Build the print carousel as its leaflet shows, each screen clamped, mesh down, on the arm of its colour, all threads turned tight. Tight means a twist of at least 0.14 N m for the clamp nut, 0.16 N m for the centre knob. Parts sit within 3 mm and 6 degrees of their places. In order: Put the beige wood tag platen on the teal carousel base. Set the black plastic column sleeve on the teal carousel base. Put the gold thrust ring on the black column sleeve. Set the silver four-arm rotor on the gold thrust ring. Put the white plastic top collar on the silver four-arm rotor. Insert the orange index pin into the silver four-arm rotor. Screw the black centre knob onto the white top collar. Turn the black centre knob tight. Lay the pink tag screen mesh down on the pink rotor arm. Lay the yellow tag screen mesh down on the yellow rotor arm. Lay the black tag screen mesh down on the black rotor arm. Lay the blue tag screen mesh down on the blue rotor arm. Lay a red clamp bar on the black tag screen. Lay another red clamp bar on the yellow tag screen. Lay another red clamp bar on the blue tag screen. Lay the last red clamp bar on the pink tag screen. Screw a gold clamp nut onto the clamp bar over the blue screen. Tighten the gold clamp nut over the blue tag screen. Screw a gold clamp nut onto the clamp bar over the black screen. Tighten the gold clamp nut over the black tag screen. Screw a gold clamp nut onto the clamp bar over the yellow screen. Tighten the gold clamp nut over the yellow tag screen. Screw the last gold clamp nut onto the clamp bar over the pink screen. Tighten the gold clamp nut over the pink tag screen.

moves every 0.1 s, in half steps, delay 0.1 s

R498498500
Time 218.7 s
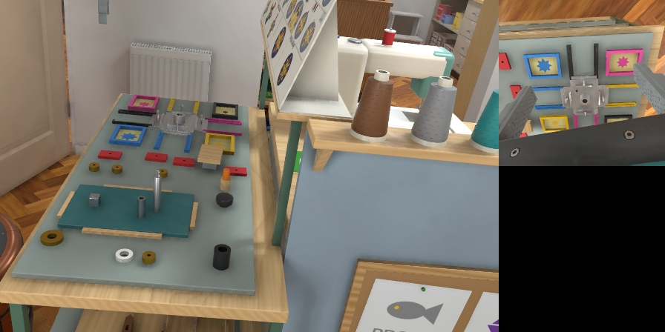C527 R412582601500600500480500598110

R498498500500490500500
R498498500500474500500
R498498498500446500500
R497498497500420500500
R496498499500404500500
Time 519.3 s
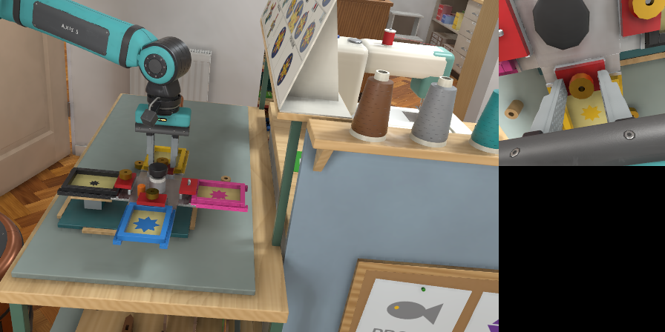C527 R470633493501600500403501476036

R497498501499356502500
R497498501499398502500
R497496503499442501500
R497496503500476500500
hold
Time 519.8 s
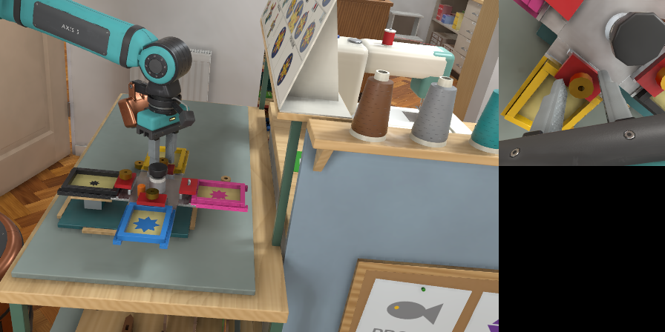C527 R470633494500600500444500417036

hold
R498498501
hold
R498498501500514500464
R498496501500554500500
R498496501500598500500
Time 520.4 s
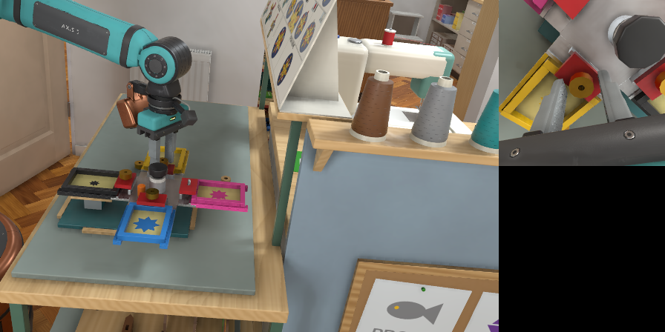C527 R470633494500600500444500417025

R498496501500632500500
R497496500499648499500
R497496500498654499500
R497496501498656499500
R498496501500658500500
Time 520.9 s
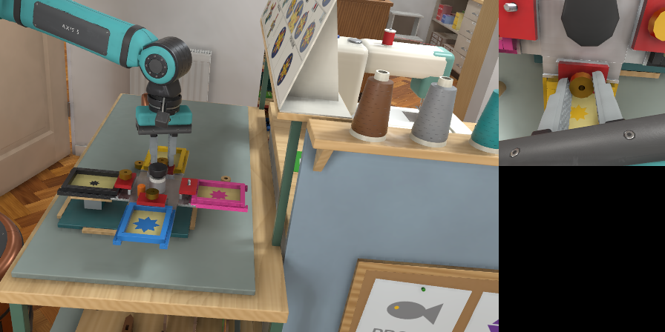C527 R470633494500600500401500487025

R498496500500658500500
R498496500500658500500
R498496501500656500500
R496496501500656500500
R497496500499656501500
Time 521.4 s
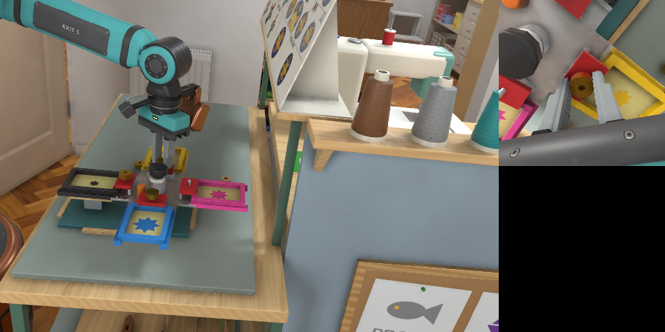C527 R470633493500600501438500578025

R497496501498656499500
R497496501497656501500
R498496502498656500500
R498496502498658500500
R498496500498658500500
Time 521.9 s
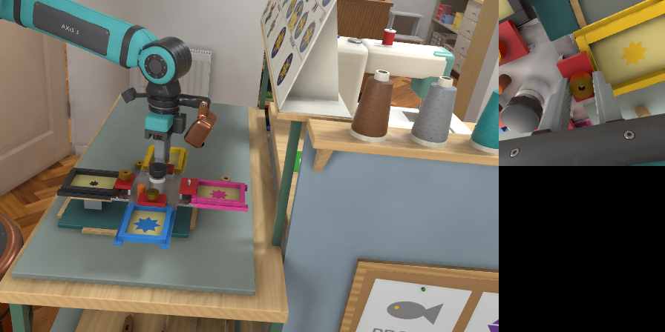C527 R470633493500600500534500594025

R498496501500658500500
R498496501500656500500
R497496500500656500500
R497496501499656502500
R497496501499656502500
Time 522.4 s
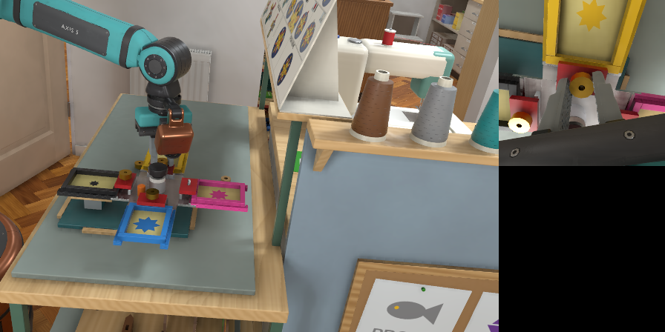C527 R470633493500600500598499520025

R498496502500656502500
R498496502498656500500
R498496501498658501500
R498496501500652500500
R497494500500584500500
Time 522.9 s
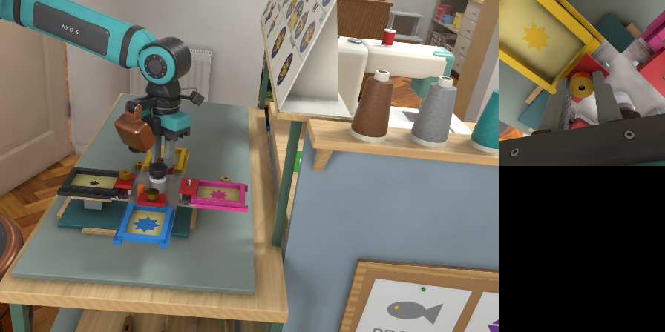C527 R470633493500600500569500427025

R497494500500494500512
R497496501500414500500
R497496501500368500500
R499498502500350500500
R499498501500344500500
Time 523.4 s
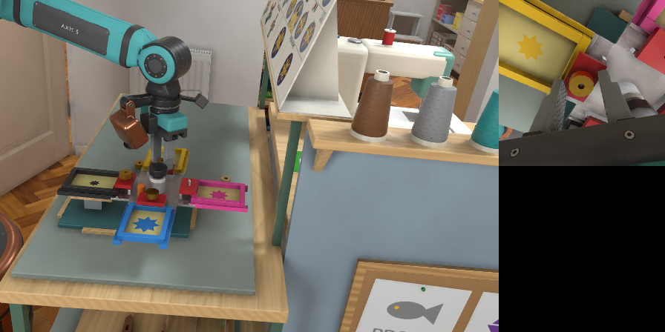C527 R470633493500600500579500439037

R497498502499344498500
R497498503499344498500
R496496503500344498500
R498496502500344500500
R498496501500344500500
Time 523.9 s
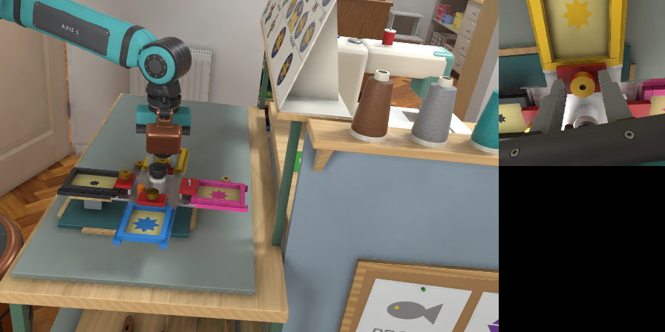C527 R470633493500600500594500535037

R499496502500344500500
R499496502500344500500
R498496501502342499500
R498498501500342500500
R498498501500344500500
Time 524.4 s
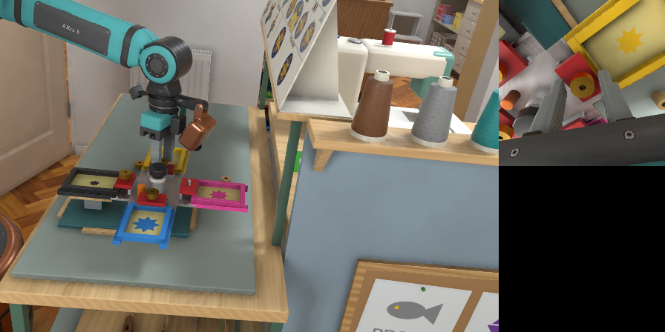C527 R470633493500600500519500598037

R498498500500344498500
R498496502500344498500
R497496501500344500500
R496496502500344500500
R497498503500344500500
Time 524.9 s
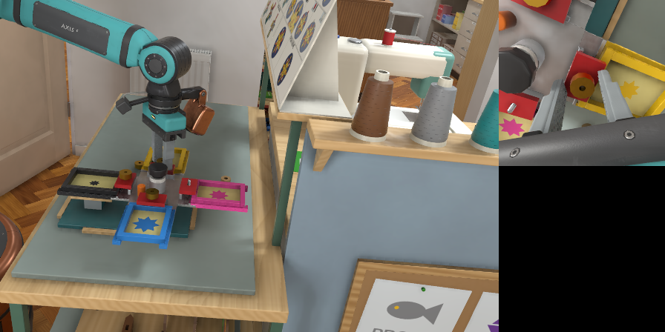C527 R470633493500600500426501567037

R498498501501344502500
R498496501500342500500
R498496500500342500500
R498496502500342500500
R498496502500344500500
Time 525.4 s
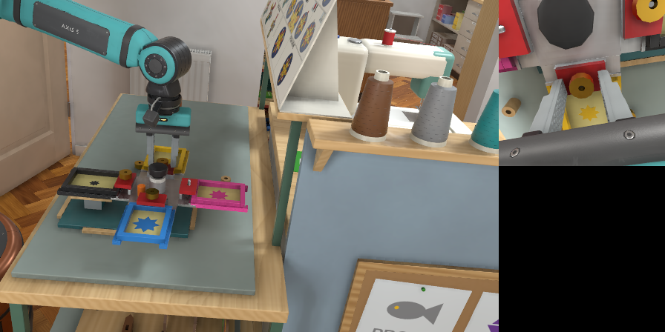C527 R470633493501600500404501472037

R497498501499364502500
R497498501500408500500
R499498501500450500500
hold
hold
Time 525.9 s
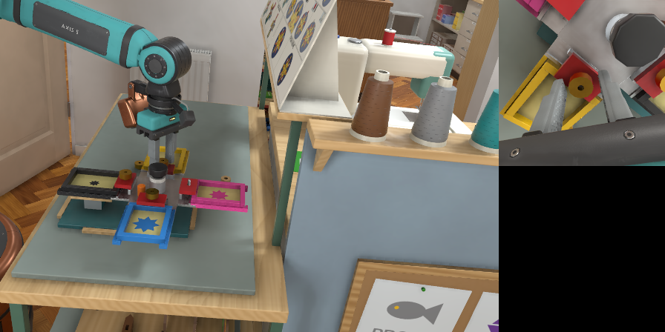C527 R470633493500600500445500417037

hold
hold
R497496502498500501463
hold
hold
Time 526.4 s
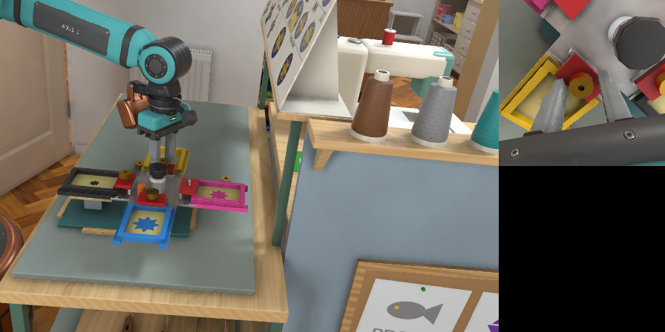C527 R470633493500600500446500416024

hold
R498496501500522500500
R497496499500564500500
R497496499499606498500
R497498500499636498500
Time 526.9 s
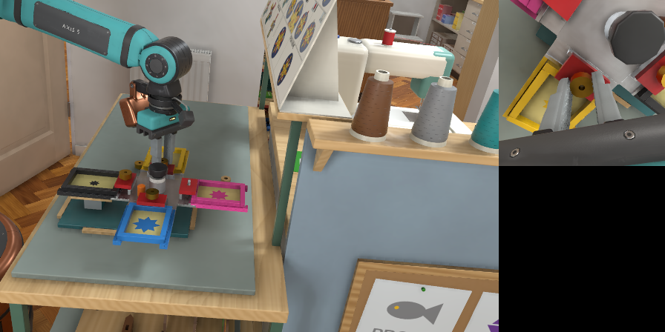C527 R470633493500600500428500431023

R497498500499650499500
R497496501500654500500
R497496501500656500500
R498496500500656500500
R496496500498656500500
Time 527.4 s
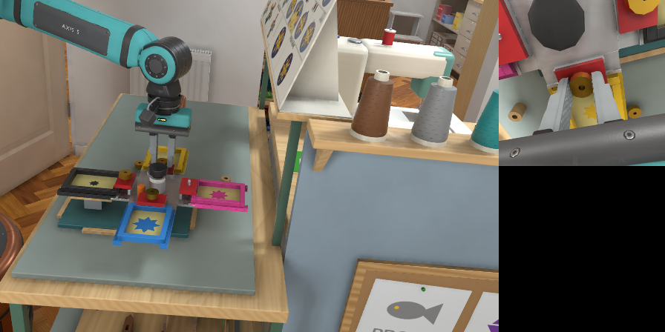C527 R470633493500600501402500522023

R496496501498656500500
R496498502498656501500
R497496500497656500500
R497496500497656500500
R497496501498656499500
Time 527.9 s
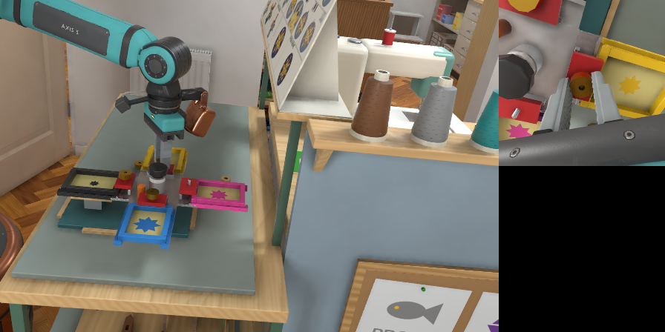C527 R470633493500600500467500594023

R497496501498656499500
R498496500498656500500
R498496500498656500500
R498496501500656500500
R496496500498656501500
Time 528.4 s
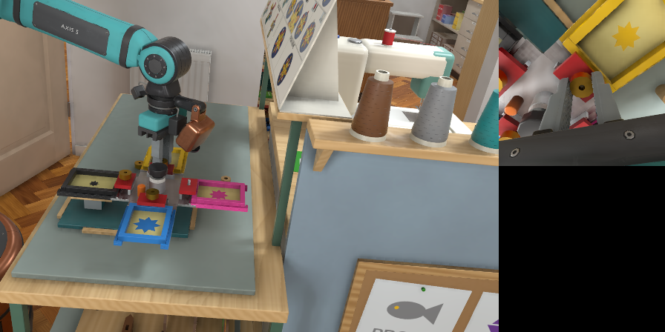C527 R470633493500600500563499578023

R497496500498656501500
R497496500499644502500
R497496501500618500500
R498496501498590499500
R498496502498570500500
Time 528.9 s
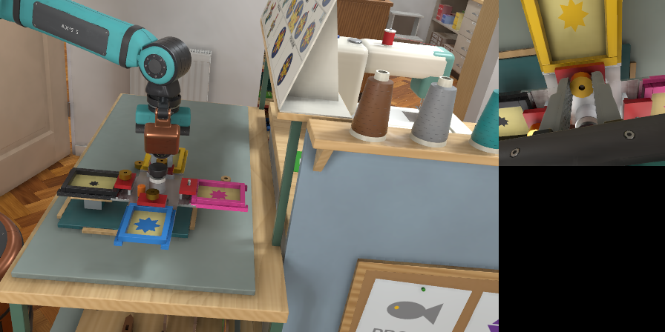C527 R470633493500600500600500501023

R498496502498560500500
R498496500500558500500
R498496500500558500500
R496496501500558500500
R496496501500558500500
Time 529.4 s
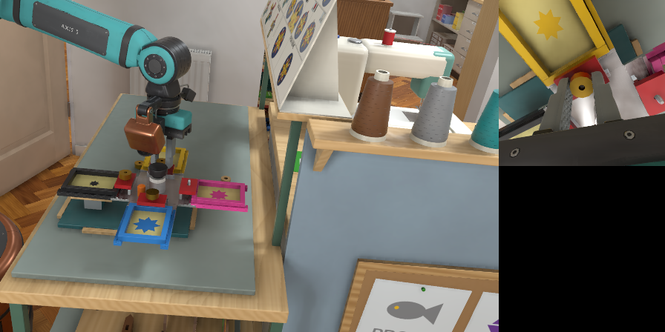C527 R470633493501600500593500463023

R496496501500558500500
R496496502500552500500
R497496502500542500500
R496496501500532500500
R497496502500496500500
